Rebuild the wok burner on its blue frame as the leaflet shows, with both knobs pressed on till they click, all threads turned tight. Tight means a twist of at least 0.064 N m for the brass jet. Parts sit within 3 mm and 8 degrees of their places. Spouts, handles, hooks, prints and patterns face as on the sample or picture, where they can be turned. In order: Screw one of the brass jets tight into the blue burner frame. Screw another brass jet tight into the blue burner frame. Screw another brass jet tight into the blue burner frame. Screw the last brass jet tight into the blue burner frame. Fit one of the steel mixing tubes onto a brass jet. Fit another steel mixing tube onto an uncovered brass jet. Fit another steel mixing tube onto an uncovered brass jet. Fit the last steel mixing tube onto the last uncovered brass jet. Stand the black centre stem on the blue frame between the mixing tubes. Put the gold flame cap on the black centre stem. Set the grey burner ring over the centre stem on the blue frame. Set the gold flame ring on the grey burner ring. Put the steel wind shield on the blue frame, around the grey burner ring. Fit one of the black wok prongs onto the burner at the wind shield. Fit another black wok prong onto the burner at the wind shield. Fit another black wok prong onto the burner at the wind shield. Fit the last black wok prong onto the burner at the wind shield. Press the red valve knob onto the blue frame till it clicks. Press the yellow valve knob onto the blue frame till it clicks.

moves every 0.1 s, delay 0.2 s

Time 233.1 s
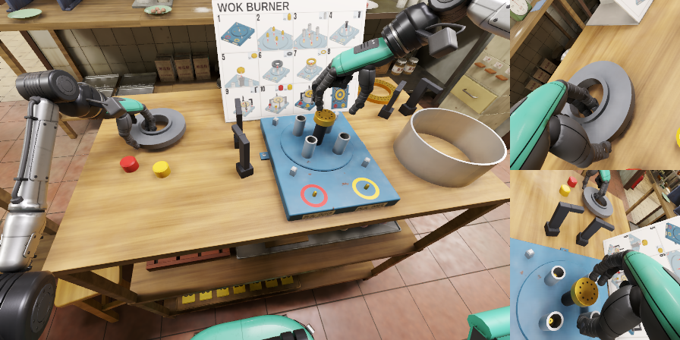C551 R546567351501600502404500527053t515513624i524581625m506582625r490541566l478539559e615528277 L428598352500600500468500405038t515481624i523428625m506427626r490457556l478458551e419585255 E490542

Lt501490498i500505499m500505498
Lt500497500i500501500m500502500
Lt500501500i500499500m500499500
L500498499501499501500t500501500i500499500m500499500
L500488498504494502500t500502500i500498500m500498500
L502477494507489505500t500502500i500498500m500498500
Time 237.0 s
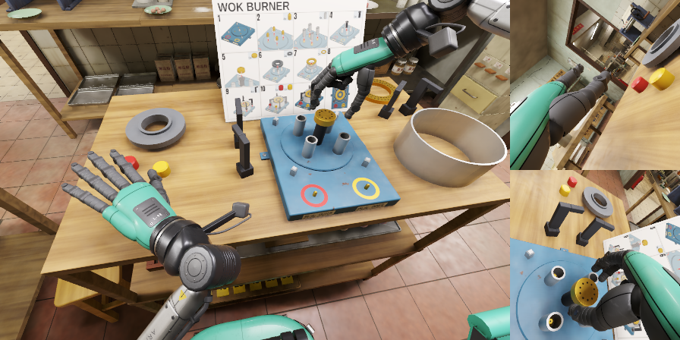C551 R546567351501600502404500527059t543528624i527605622m506599628r490539579l479538565e615528277 L446590296434572523551564443049t569412587i534353593m506343598r477352593l451376582e438604211 E490542

Rt501515488m500514484r495550476
Rt497507496r498516485l494521483
Rt497504498m500503496r499507492l498507492
hold
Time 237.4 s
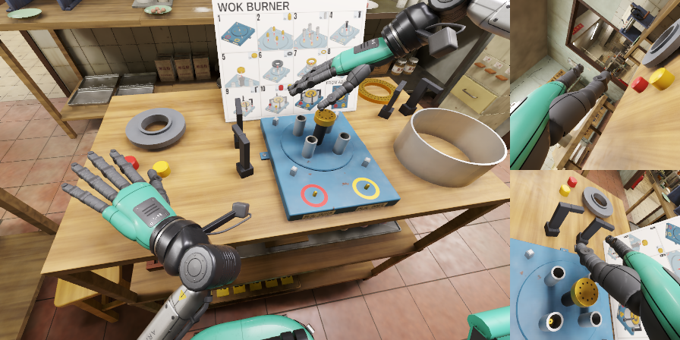C551 R546567351501600502404500527050t571584589i534645594m506654602r478641601l452617590e615528277 L446590296434572523551564443049t569412587i534353593m506343598r477352593l451376582e438604211 E490542

R494499502498504501500i499495506m500497503r501493507l502494507 L497497506500499496500i499505506m500505506r501505506l501506508
R483497505494511503500i499490511m500490510r502488513l503491510 L493493517500497488500i499511512m500511512r501511512l503511512
R470496508489520505500i499489512m500490510r502487513l502492508 L487488531500494478500i499510511m500511511r501511512l503511511
R459495512486527507500i498487511m500493505r502483514l502491507e484493519 L481485544500492469500i499512511m500513511r502513512l503511509e533498545
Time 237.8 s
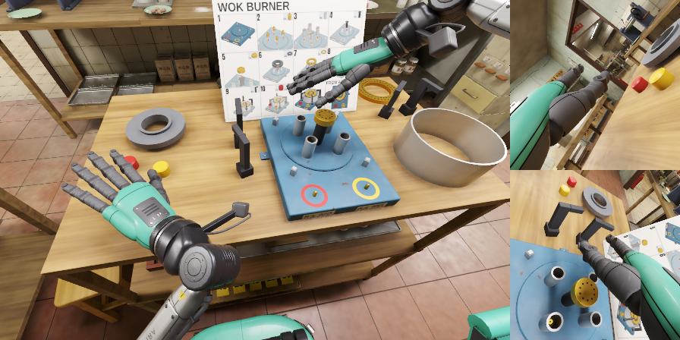C551 R545567351500600501404500528046t569588587i534645595m506654601r477646596l451622585e615528278 L446590296436573522552563443048t569412587i534355594m506344600r477353595l451378584e439604212 E490542

R452494514483532509500i498485511m500495503r502480512l504484510e481491521 L478484551500491464500i498516511m500519513r502516512l503510507e524491562
R449493514482534510500i498483510m500494503r501492505l502493505e479491521 L477483553501491463500i497517511m500520512r502518511l502509506e508483570
R449494513482534509500i499490506m500494503r501493503l502492505 L476483553501491462500i499508505m500513508r501508504l502508505e496476570
R449494512482534509500i499494503m500493503 L476483553501491462500i500501501m500503502r500499499l500501501e494470565
